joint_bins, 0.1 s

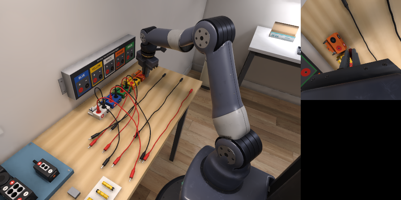R joints 24 41 65 -4 65 -99, 568 -244 69, 11 -11 -99, -96 24 -14, 10. Torso joints 361. Base. Camera 146 486 625, 35 -67 -66, -86 -51 7

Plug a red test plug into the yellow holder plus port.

131 130 124 141 134 126 1 128 128 128 128
